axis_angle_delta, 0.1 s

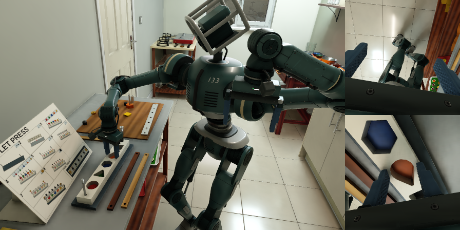R 457 -217 59, 0 0 -100, 29 -96 0, 46. L 336 351 424, 0 0 -100, 50 -86 0, 110. Base. Camera 874 621 740, -61 -64 -47, -74 68 3

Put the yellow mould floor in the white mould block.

right position: -0.1 -0.1 2.1
base: 0.0 0.0 0.0
